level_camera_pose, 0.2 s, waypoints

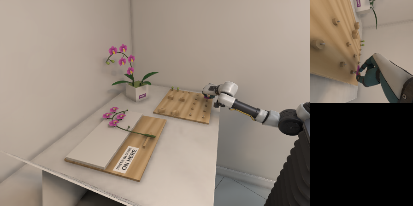R 359 483 1030, 27 71 65, -81 -20 55, 3, tips 15 35 125, 15 62 126, 6 44 69, -10 41 61, -22 40 55. Base. Camera 1333, 1 46 89, 100 -2 0
R590621507527571565419480555003t500500500i500500500m500500500r500500500l500500500 B500500500

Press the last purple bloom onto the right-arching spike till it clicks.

R590622507527571565419480555000t501504499i500496499
